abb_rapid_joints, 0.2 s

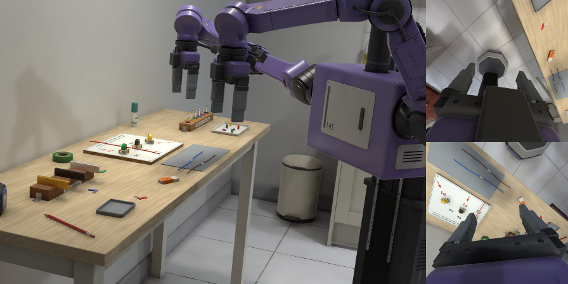R joints 149 83 54 109 49 140 152, 410 -421 1041, 0 0 -100, 0 100 0, 94. L joints 154 -7 34 80 17 -89 62, 489 4 1072, 0 0 -100, 0 -100 0, 94. Torso joints 679. Camera 1177 1253 1353, -45 -86 -24, -89 45 8
T_ROB_R: MoveAbsJ [148.8,83.5,53.8,109.0,49.0,140.4,151.5], vmax, fine, tool0;
T_ROB_R: g_MoveTo 94.0;
T_ROB_L: MoveAbsJ [153.8,-7.2,33.8,79.6,17.1,-89.1,62.0], vmax, fine, tool0;
T_ROB_L: g_MoveTo 94.0;
Set_torso [679.1];

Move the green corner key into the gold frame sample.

T_ROB_R: MoveAbsJ [148.2,83.9,53.9,109.5,49.2,139.5,152.2], vmax, fine, tool0;
T_ROB_L: MoveAbsJ [153.6,-7.2,33.6,80.2,16.7,-88.1,61.6], vmax, fine, tool0;
Set_torso [654.7];
